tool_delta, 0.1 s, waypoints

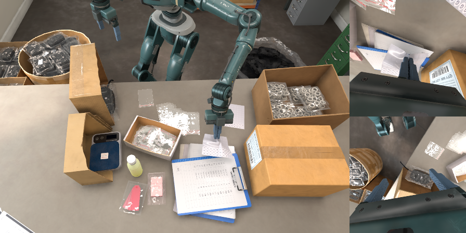R -287 611 831, 0 100 0, 74 0 -67, 110. L 193 830 421, 2 88 -47, 100 0 5, 2. Camera 928, 1 85 53, 100 -1 0

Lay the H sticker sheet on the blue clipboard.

R500500500 L458498529498496496498
